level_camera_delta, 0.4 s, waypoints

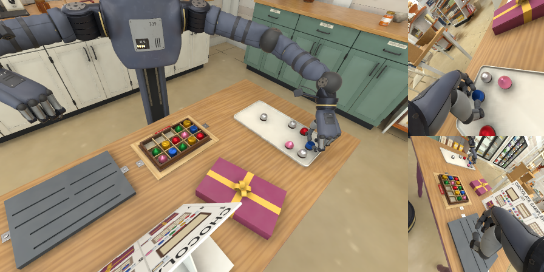R -372 335 364, 0 100 0, 98 0 -19, 0, tips 17 35 107, 18 58 108, 7 43 74, -10 40 66, -21 39 60. L 415 510 459, 0 100 0, -4 0 100, 13, tips 17 -26 106, 17 -65 108, 6 -44 72, -10 -40 64, -21 -39 57. Base. Camera 515, 3 72 69, 100 -4 0

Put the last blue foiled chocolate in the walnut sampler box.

R500500500500500500501t500500500i500500500m500501500r500500499l500501499 L500492500500500500496t500497499i500504499m500500495r500499496l501499498 B500500500
